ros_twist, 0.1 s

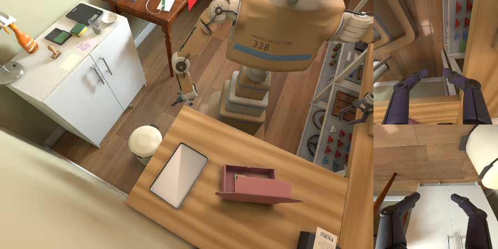R 127 -495 512, -21 -52 -83, 93 -37 0, 64, tips 0 -41 146, 0 40 147. L 265 451 828, 19 -7 -98, 34 94 0, 27, tips 0 22 146, 0 -22 146. Base. Camera 867 -248 1723, -42 -9 -90, -20 98 -1

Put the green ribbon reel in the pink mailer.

right_twist: {linear: {x: 0.001, y: 0.006, z: 0.006}, angular: {x: 0.00, y: 0.00, z: 0.00}}
right_gripper: {position: 0.064}
right_thumb: {thumb_x: 0.000, thumb_y: 0.000, thumb_z: 0.000}
right_index: {index_x: 0.000, index_y: 0.000, index_z: 0.000}
left_twist: {linear: {x: 0.001, y: 0.009, z: -0.005}, angular: {x: 0.00, y: 0.00, z: 0.00}}
left_gripper: {position: 0.027}
left_thumb: {thumb_x: 0.000, thumb_y: 0.000, thumb_z: 0.000}
left_index: {index_x: 0.000, index_y: 0.000, index_z: 0.000}
cmd_vel: {linear: {x: 0.001, y: -0.027}, angular: {z: 0.00}}
